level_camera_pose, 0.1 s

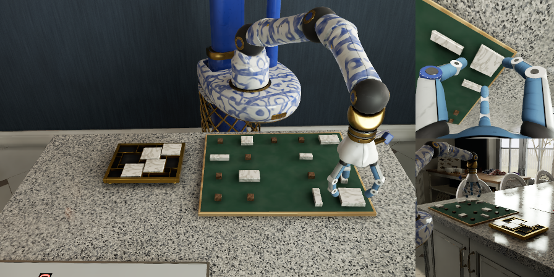R 322 637 695, 0 100 0, -9 0 -100, 73, tips 0 -45 147, 38 22 147, -39 22 147. Base. Camera 694, -3 56 82, 100 5 0
R581659424500600500491500400073t500500500i500500500m500500500 B500500500

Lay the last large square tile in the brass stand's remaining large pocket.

R582661423501600499491500400073i501501500m499500500
